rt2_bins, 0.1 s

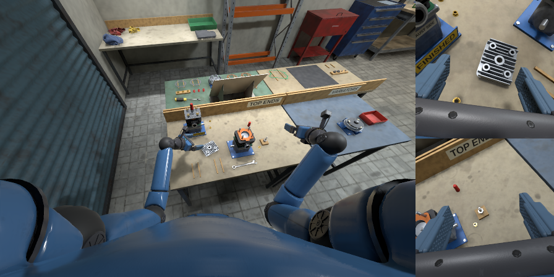R 520 -437 323, 78 -12 -62, -16 -99 0, 94. L 570 74 125, 50 -58 -65, -75 -66 0, 94. Base. Head 0 56. Camera 101 1 852, 56 0 -83, 0 -100 0

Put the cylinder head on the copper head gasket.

0 128 128 128 128 128 128 1 130 112 119 128 127 118 0 128 128 128 128 128
